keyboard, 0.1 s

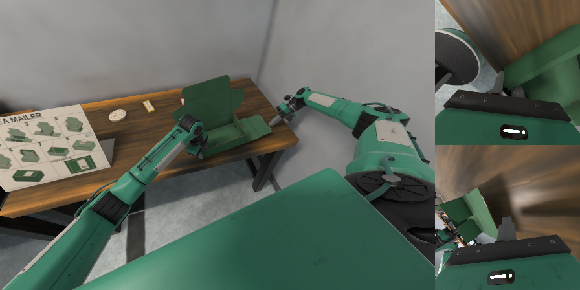R 308 628 641, -63 76 -15, 75 65 11, 0. L -76 624 426, 12 99 6, 39 -10 91, 17. Base. Head -24 52. Camera 1444, 0 79 61, 100 0 0

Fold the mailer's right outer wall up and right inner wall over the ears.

R> a10 f4 s2 q1 L> x8
